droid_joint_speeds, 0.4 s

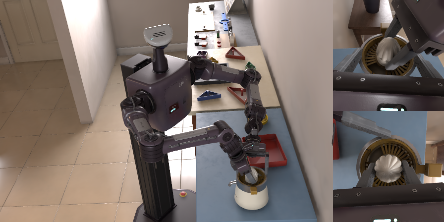R joints 92 35 -95 97 -63 -6 -73, 565 -57 136, 31 29 -91, 68 -73 0, 54. L joints 61 43 -76 104 -27 -7 -111, 555 -39 149, 41 -77 -48, -88 -47 0, 110. Torso joints 703. Base. Camera 1225 -1192 1348, -59 60 -54, 76 64 -11

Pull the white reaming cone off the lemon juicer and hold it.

[0.02, 0.00, 0.01, 0.01, -0.02, 0.01, 0.02, 0.61, 0.00, 0.00, 0.00, 0.01, 0.00, 0.00, 0.00, 0.00, 0.000, 0.000, 0.000, 0.000]
